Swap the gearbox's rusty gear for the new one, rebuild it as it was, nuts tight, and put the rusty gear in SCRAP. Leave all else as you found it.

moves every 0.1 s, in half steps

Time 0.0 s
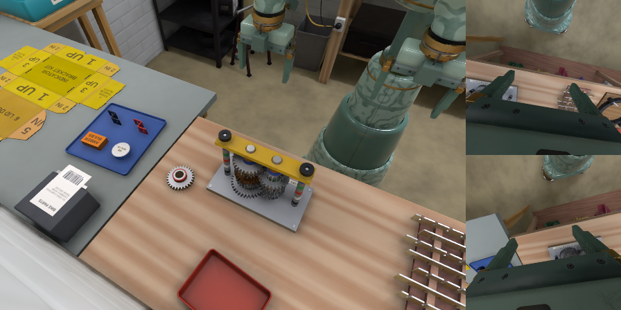C554 R518611393500600500586500449110e572565441 L589605357500600500586500450110e661555360

hold
Re492502508
Re479504522
Re473504530
hold
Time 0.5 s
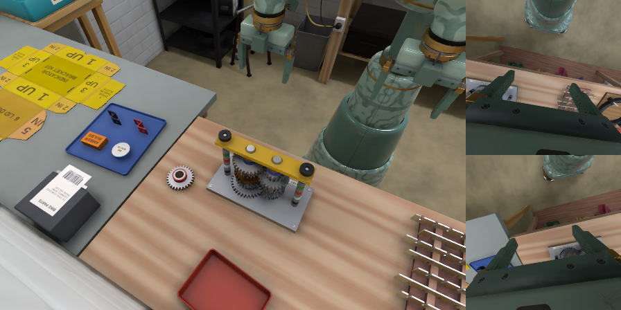C554 R517611394500600500586500449110e568566445 L589605357500600500586500450110e661555360

hold
R502498499
hold
hold
hold
B501498500
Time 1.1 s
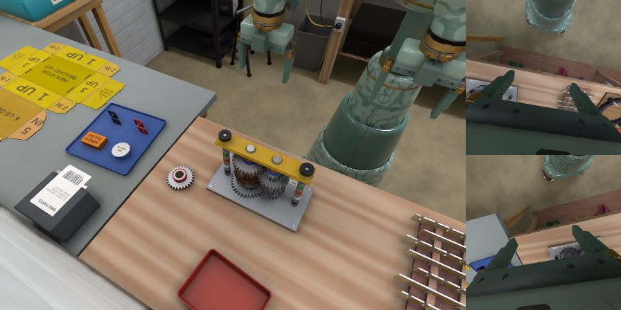C554 R517611394500600500586500449110e568566446 L589605357500600500586500450110e661555360

B505495500
R500500500 B509489500
B514483501
B519478501
B523474501
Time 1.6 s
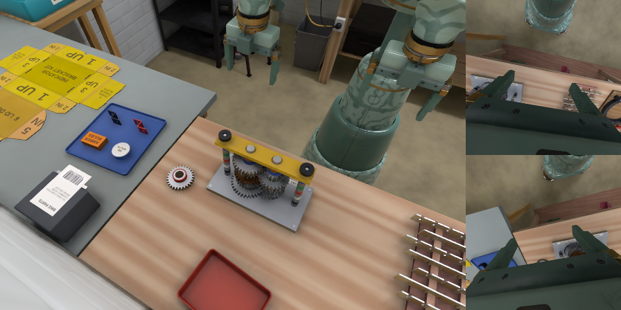C554 R508611392500600500586500449110e560566444 L579605355500600500586500450110e653555359

B526469501
B528466501
B530464501
B531463502
B532462502
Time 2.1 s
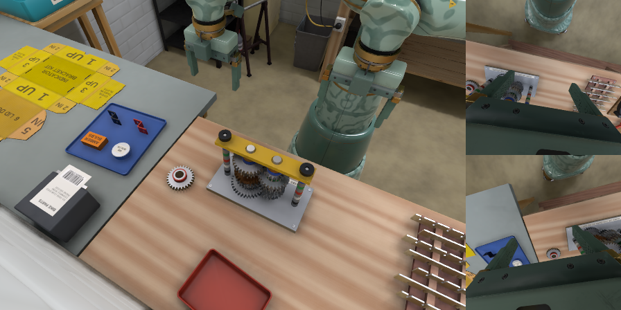C554 R484611387500600500586500450110e537566440 L556605350500600500587500450110e631555355

B532462501
B531464501
B528466501
L502498501 B526469501
B523472501
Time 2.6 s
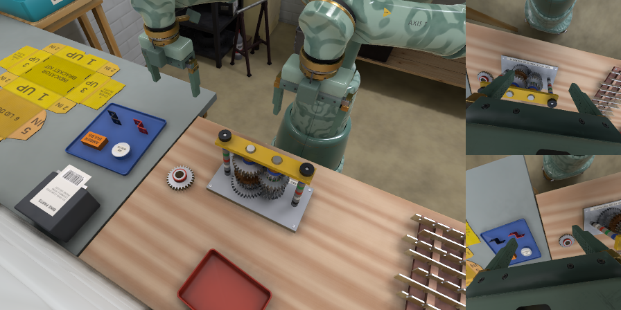C554 R461611382500600500587500450110e513566435 L533605346500600500587500450110e607555351

B520477501
B515482501
B510488501
B506493500
hold
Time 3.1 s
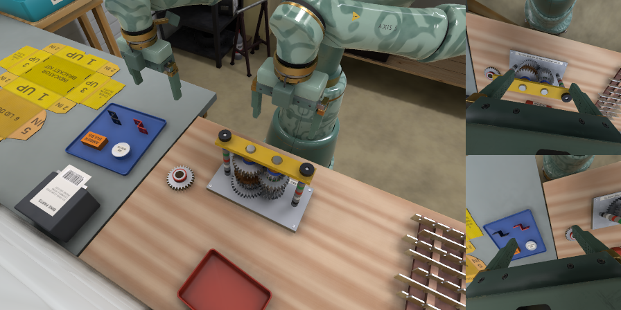C554 R452611380500600500587500450110e502566433 L524605344500600500587500451110e597555349

hold
hold
hold
hold
hold
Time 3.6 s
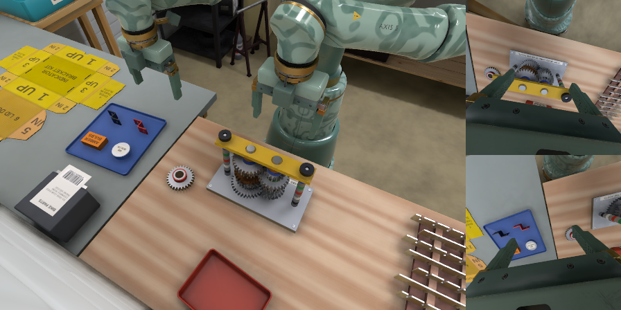C554 R452611380500600500587500450110e502566433 L524605344500600500587500451110e596555349

R498500501501498502500
R497500503501494504500
R491500506504488507500
R484500508507480511500
R476500510510472516500e499500504
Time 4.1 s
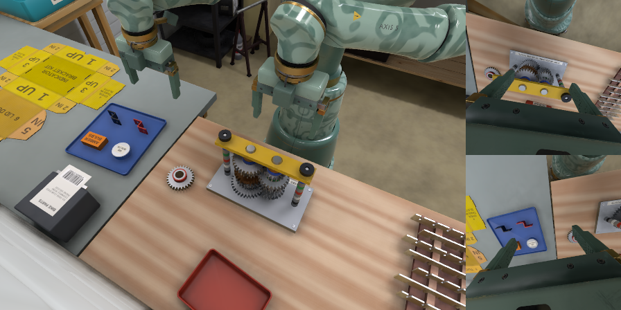C554 R450611381494600503591507460110e501566434 L524605344500600500587500451110e596555349

R472498511511466520500e501500504
R468496512514458523500e500502508
R460494514519450526500e497502511
R456490514526444528500e495502512
R454484512531438531500e495502514
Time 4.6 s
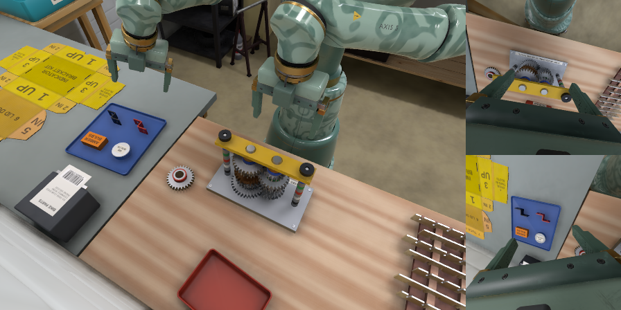C554 R440610385468594512595532505110e500566436 L524605344500600500587500451110e596555349

R453476508535432532500e496502516
R451470502542426535500e494500518
R451464496549422537500e495500520
R452456490558418539500e493502520
R458448480566414541500e493502522
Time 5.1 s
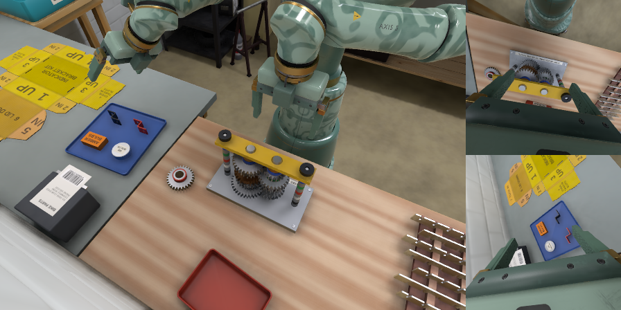C554 R427600384430571513552537577110e499566441 L524605344500600500587500451110e596555349

R467442469576412544500e494500524
R481436458583414549500e493500527
R494432446591414555500e491500527
R510430433599414561500e491498529
R529424420605416572500e488496532
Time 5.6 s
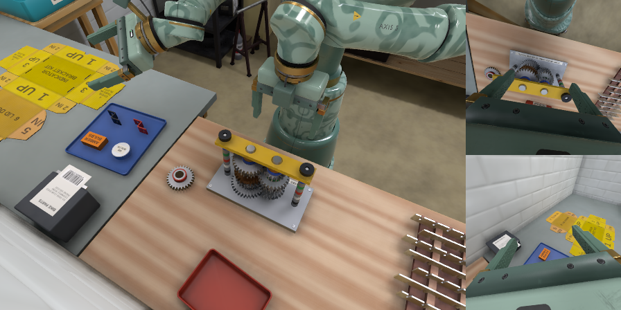C554 R425583370405527487477464591110e497566447 L524605344500600500587500451110e596555349

R551406402613416593500e478496533
R583380381619414622500e462492535
R620366372611418649500e443484534
R655378379597424667500e425476530
R681422403583430677500e414470527
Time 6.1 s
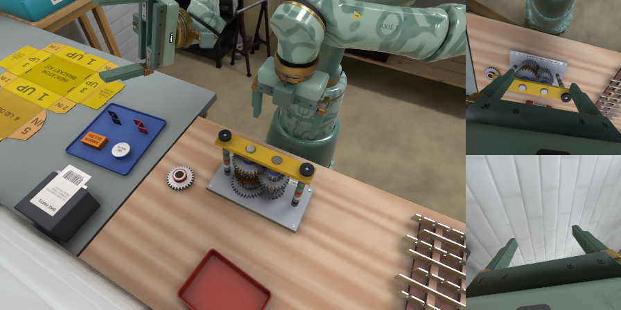C554 R454553340446467422542410509110e486564455 L524605344500600500587500451110e596555349

R696484435577436685500e409462524
R683550471568444689500e409454522
R650592504554452691500
R610606525537456691500
R569598534519456683500
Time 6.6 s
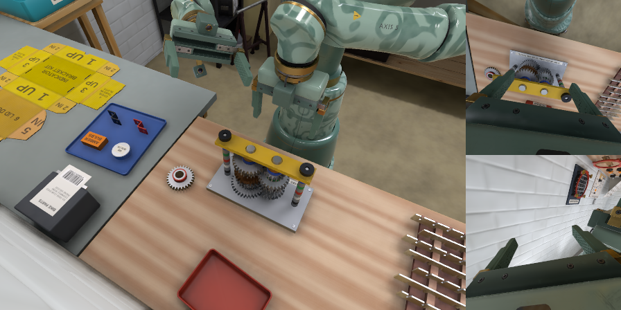C554 R493570337528500404584549524110e466553459 L524605344500600500587500451110e597555349

R532582535503456677500
R496564534489456670500
R467550533481456664500
R448532530474456655500e434428484
R446510524469456642500e443430486
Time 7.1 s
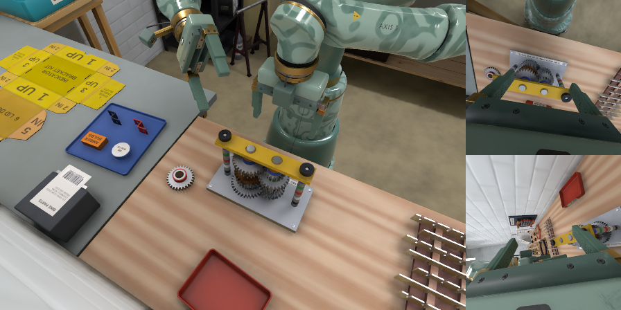C554 R488584345530537412449584518110e448537456 L524605344500600500587500451110e597555349

R469486514463450619500e455440487
R509474510466440592500
R549476512472430565500
R572486521482424548500
R575502534490422540500e489482468
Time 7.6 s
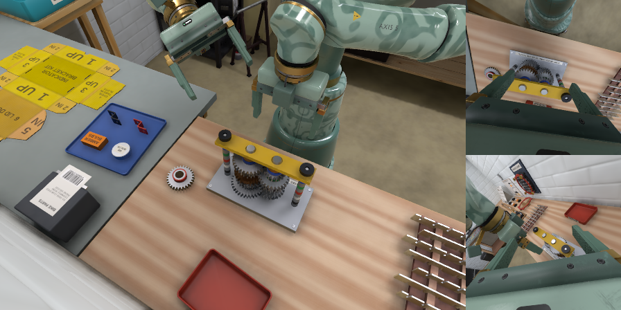C554 R495580350552541425415529457110e439525450 L524605344500600500587500451110e596555349

R559516545498424540500e492486471
R539532554505430542500e494488470
R515538556510436545500e492482469
R493540553512442546500e492480469
R473542548515450548500e492480471
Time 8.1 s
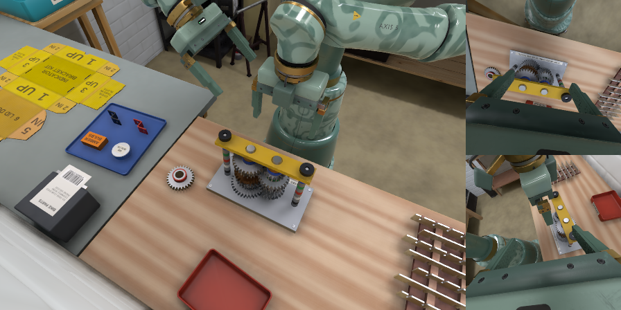C554 R500589363562569463447503416110e437521443 L524605344500600500587500451110e596555349

R458540544515456548500e493480473
R444534539516462545500e493480475
R436528531516468545500e496482476
R432522524515474544500e496482478
R433514520513478542500e497484480
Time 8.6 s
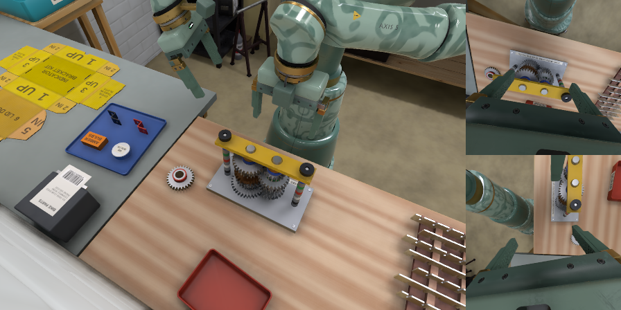C554 R483597371536593488474498404110e436516438 L524605344500600500587500451110e596555349

R434506515512482538500e497484480
R439502512511486534500e497486482
R444498508510490530500e498488486
R452496504507494527500e499490488
R457494503506496523500e499490488
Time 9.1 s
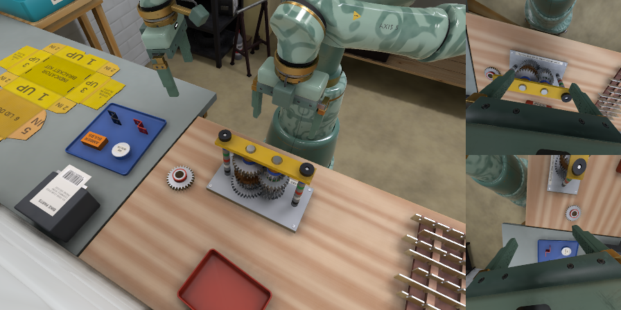C554 R468597373509600498484499401110e435512434 L524605344500600500587500451110e596555349

R468494502505496517500e498494494
R476494502504496514500
R486496502
R494498502501500504500
hold
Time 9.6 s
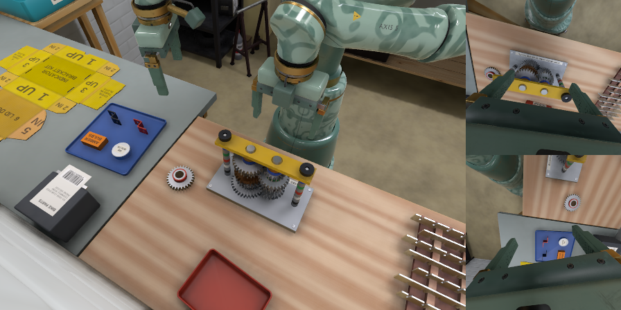C554 R463596374500600500486500401110e435511433 L524605344500600500587500451110e596555349

hold
hold
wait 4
Re498506501 L500498500e499508498
R500498500e497508503 Le499514496
Re497510503 Le498518494
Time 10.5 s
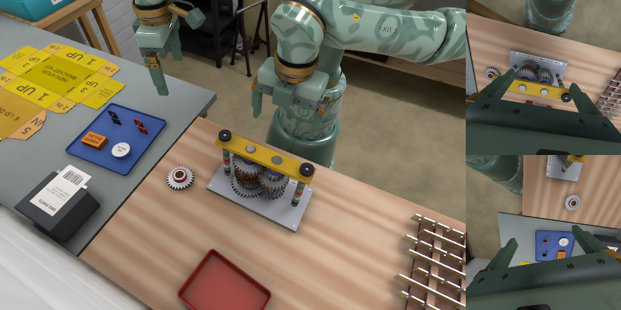C554 R463596374500600500486500401110e434512433 L524605344500600500587500451110e596556349

Re497510503 Le498518494
Re495512503 Le498520494
Re495514503 Le496524493
Re495516503 Le496526491
R500498500e495518503 L500498500e495526489
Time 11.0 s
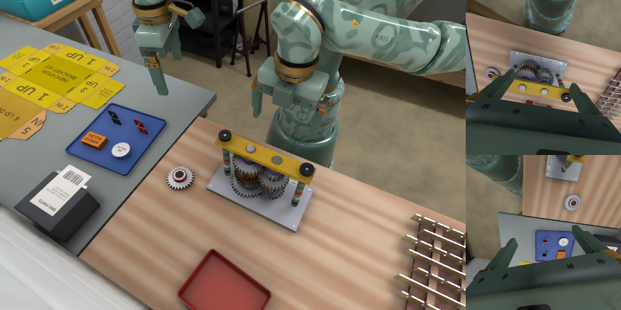C554 R463596374500600500486500401110e433515434 L524605344499600500587500451110e596562347

Re495518503 Le494526485
Re495520503 Le494528483
Re495522503 Le493528479
Re495524503 L500498500e492524475
Re495524503 Le492522471
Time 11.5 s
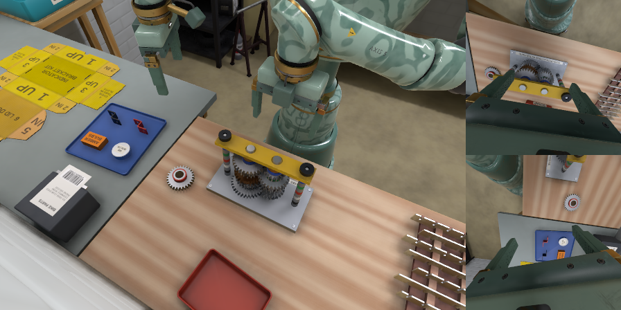C554 R463596374500600500486500401110e432520436 L524605344499600499587500451110e594569342

R499498498e495524503 Le491518467
Re494524502 Le491516465
Re494524502 L500498500e490512463
Re495526503 Le490508461
Re496526501 Le490506461
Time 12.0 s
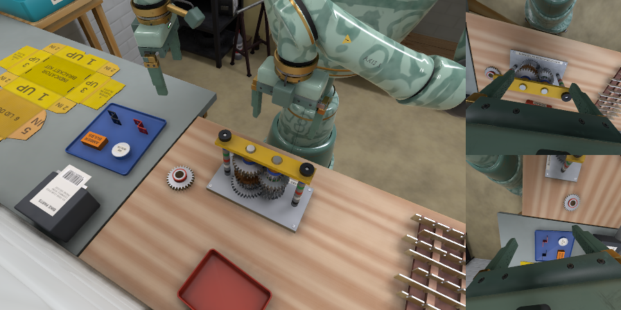C554 R463596374500600500486500401110e430527437 L524605344499600499587500451110e592573333

Re496526501 Le490504461
Re496526501 Le490504463
R500500500e496526499 Le489502466
Re496524499 Le489502468
Re496524499 Le489502468
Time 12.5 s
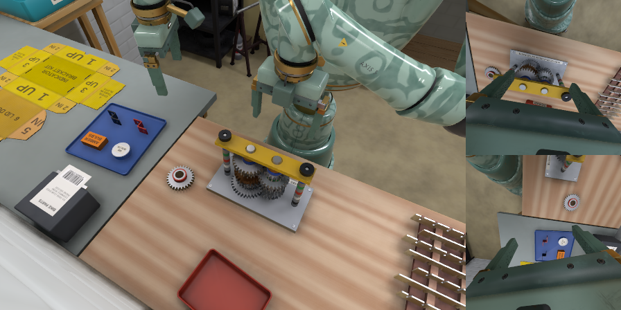C554 R463596374500600500486500401110e429533437 L524605344500600499587500451110e589574324

Re496526499 Le488502470
R502500499e495526497 Le489502472
Re497526497 Le489502474
R500500500e497526497 Le489502474
Re497524497 Le488502476
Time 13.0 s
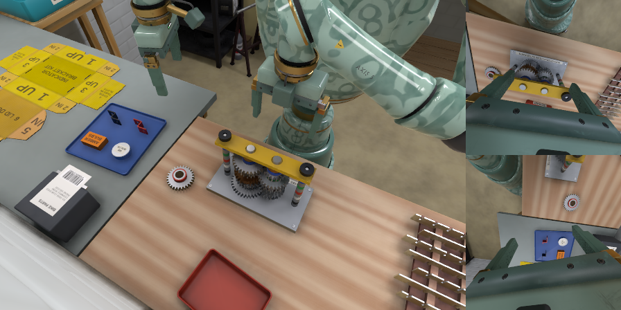C554 R463596374500600500486500401110e428540437 L524605344500600500587500451110e586575316

Re497522497 Le491502482
R500500500e497518497 L500500500e492500486
Re497514497 Le495500489
Re499512496 Le496502491
hold
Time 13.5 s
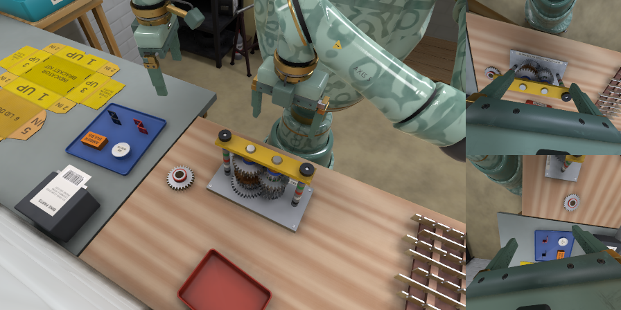C554 R463596374500600500486500401110e427544437 L524605344500600500587500451110e584575313

R500502500e499508498 Le497502495
L501502502
L501502502
hold
hold
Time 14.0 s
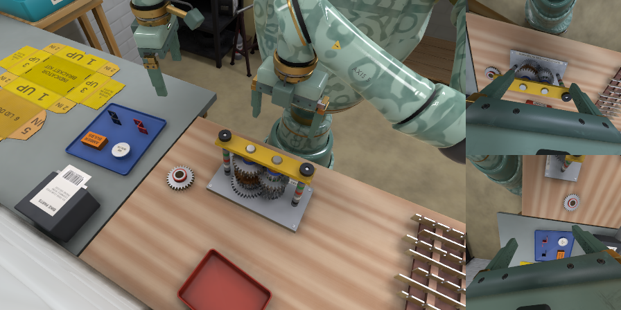C554 R463596374500600500486500401110e427545437 L524605344500600500587500451110e584575312

R507502496500504500460 L502500499500504500460
R512504491500508500460 L503500495500510500460e505496495
R522506480500516500460 L504500493500520500460e508492492
R532508471501524502476 L505500488500528500477e511490493
R540508463501532502500 L507500488500534500500e513488493
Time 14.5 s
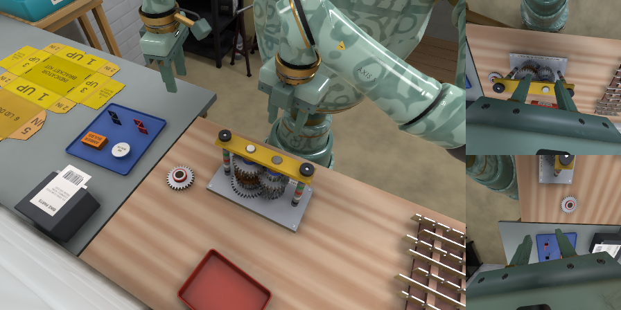C554 R468597369500600500472500404047e428546430 L525605342500600500578500437047e585573311

R545510459500536500500 L507500486500536500500e514484490
R545512459500536500500 L507498486500538500500e516482490
R543510460500536500500 L507498486500538500500e514490492
R545510459500536500500 L507498488500538500500e513498495
R545512459500536500500 L509500487500540500500e513498495
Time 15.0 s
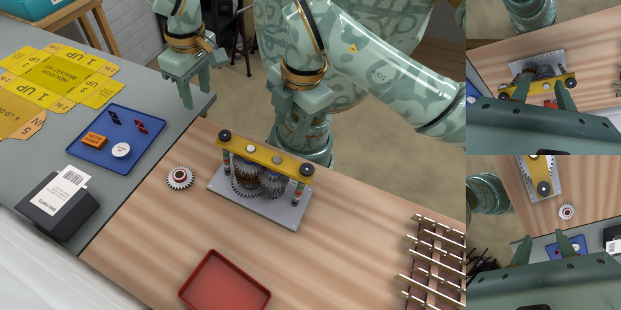C554 R480600358500600500442500418047e432549414 L526604339500600500552500415047e589571309

R545510457501536502500 L507498486500540500500e514500496
R545510459501536502500 L507498486500538500500
R545510459498534501500 L507498486500538500500e512500497
R542512464498532501500 L507500488500538500500e513496495
R532512471500526500500 L507498488500538500500e512498497
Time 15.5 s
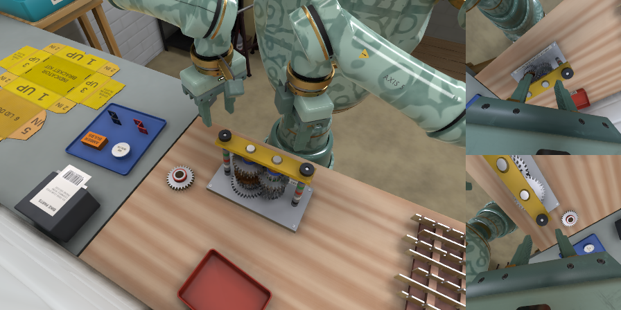C554 R492603347500600500420500440047e439553399 L528604335500600500519500402047e592570308

R520514480500518500500 L507498486500538500500e512496497
R510520491 L507498486500538500500
R505520497498502501500 L507500488500538500500
R502514499 L507498488500538500500e512500497
L507498488500538500500e511496495
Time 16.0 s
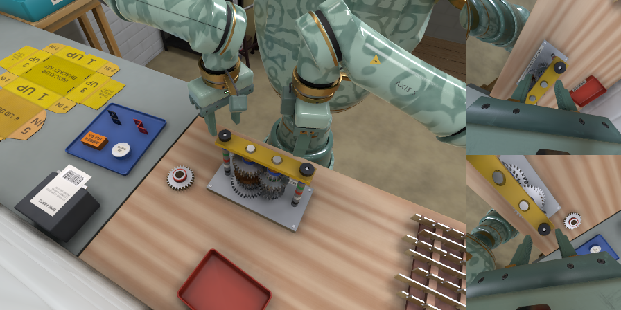C554 R494607345500600500417500445047e442556395 L530604331500600500484500401047e595570307

R501500502 L507498486500538500500e512498497
L507500486500538500500e512496497
L507498486500538500500
L507498488500538500500
L507498488500538500500e510500497
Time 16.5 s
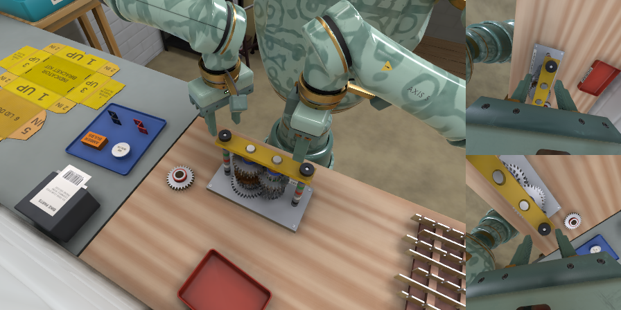C554 R494607345500600500417500445047e441557396 L532604328500600500451500413047e598570307

L507498486498538501500e512496497
L507498486498538501500
L507498488500538500500
L508500490500538500500e510500497
L505502488500536500500e510500497
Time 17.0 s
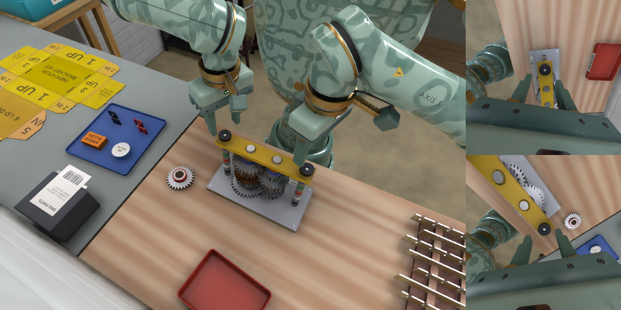C554 R494607345500600500417500445047e441557396 L533604324500600500425500434047e600570306

L506504490500530500500
L504506493500522500500
L503512495500512500500e506504500
L501520498e508502500
L502514499
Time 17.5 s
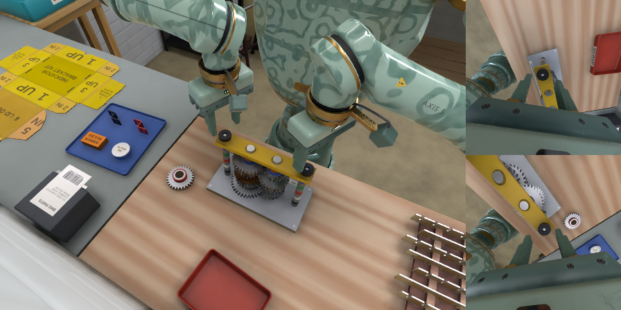C554 R494607345500600500417500445047e441557396 L534607322500600500416500445047e602572306

hold
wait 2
L500500500
R500500500 L500502500
R501506496498502501500 L501508502
R500514492 L501518502498500501500
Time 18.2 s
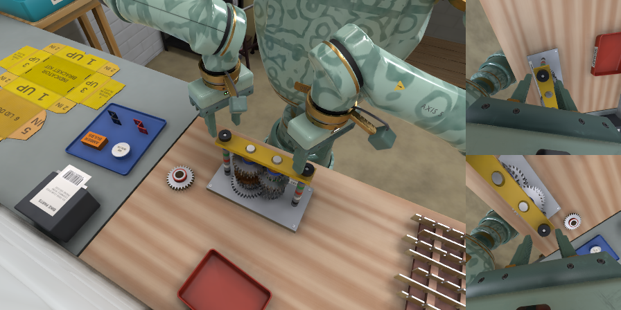C554 R494608345500600499416499445047e442557395 L534608322500600500416500445047e602572307

R500524494498500501500 L502528501
R501528498498500501500 L502534501
R500526500 L502528501
R500518500 L500518500
L500508500
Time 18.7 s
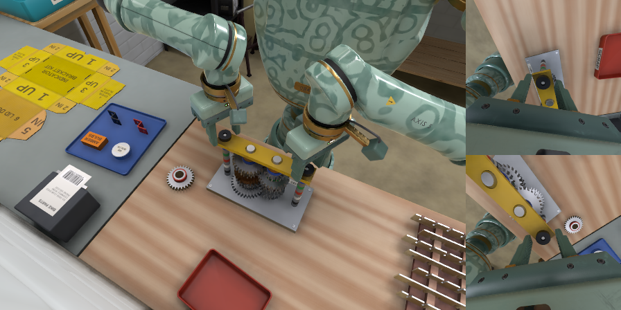C554 R493614344499600499416499445047e442561395 L534615322500600500416500445047e603578308

hold
L501500502
hold
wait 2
R500500500500500500460 L500500500500500500460
R500500500500500500460 L500500500500500500460
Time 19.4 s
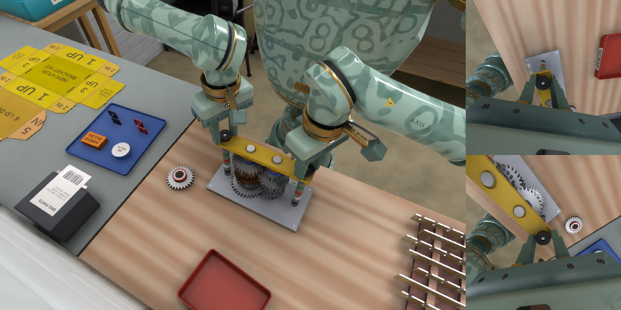C554 R494614344499600499416499445028e442561395 L534616323500600500416500445027e603578308

R501500502500500500468 L501498502500500500471
hold
R500500500500488500500 L500498500498488501500
R500500500500466500500 L500498500498466501500e501496498
R500500500500438500500 L500498500500440500500
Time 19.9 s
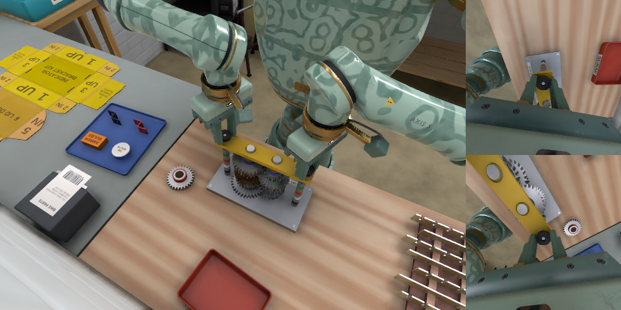C554 R494614344499600499426499432027e442560395 L534616323500600499426500432027e603578308

R500500500500412500500 L500498500500418500500
R500500500500396500500 L500498500500406500500e504472491
R500500500500388500500 L500498500498400501500
R500500500498386501500 L500498500498398501500
R500500500498386501500 L500498500498398501500e502472493
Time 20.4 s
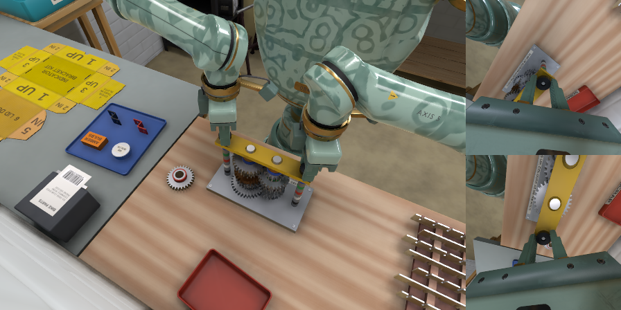C554 R494614344499600499513499401027e442553395 L534615323500600500504500400027e604571306

R500500500498386501500e500480500 L500498500498398501500
R500500500498388501500 L500498500498400501500
R500500500498388501500 L500498500498400501500
R499500498498388501500 L500498500498400501500
R499500498498386499500 L500498500498398501500e499476496
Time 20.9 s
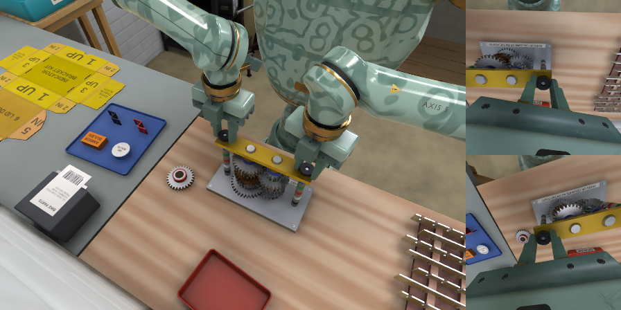C554 R494614344499600498591500458027e443546394 L534615323500600500581500441027e605563304

R499500498498386499500 L500498500498398501500
R499500498498410499500 L500498500498398501500
R499500498499456498500 L500498500500400500500
L500498500500422500500
L500498500500460500500
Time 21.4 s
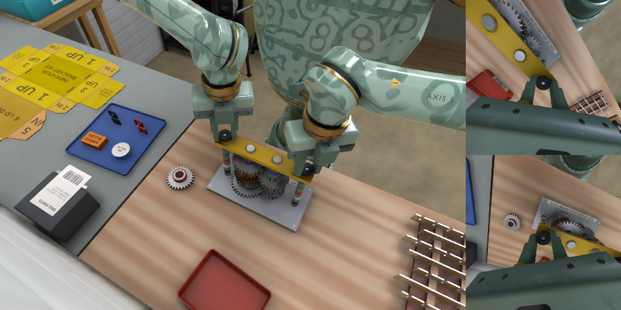C554 R494614344499600498600501508027e443542394 L534615323500600500599500517027e604556304

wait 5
L500496500
hold
hold
R499500498499512498513 L500496500500510500513e500506500
R499500498499528498500 L500496500500528500500e501514502
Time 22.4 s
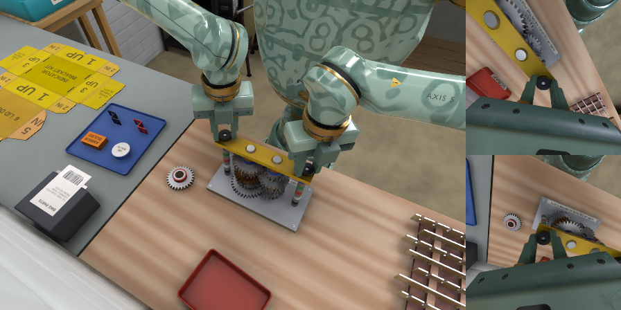C554 R493614344499600498600501506032e443542394 L534615323500600500599500516036e604556303

R500500500499562498500 L500498500500562500500
R501498502500594500500 L501500502498592501500
R502498501500610500500e496530501 L501500502500608500500
R502498499500614500500 L500498500499614498500
R500500500500614500500 L500500500499614498500e499534504
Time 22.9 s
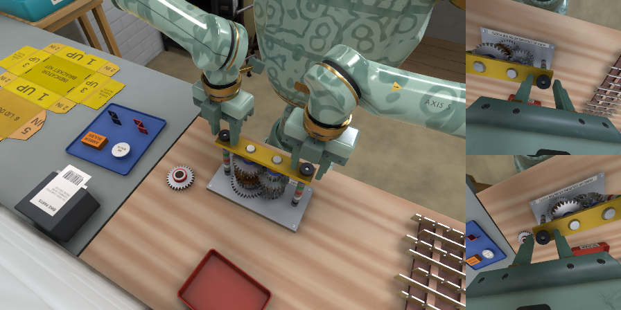C554 R494614344499600498574500433040e442548394 L534615322500600500581500441040e604562304

R501500502500612500500 L501500502500612500500
R501500502500612500500 L502500501500612500500
R501500502500612500500 L502500499498612501500e498534509
R500500500500614500500 L500500500498614501500
R500498500500614500500 L501500502500614500500
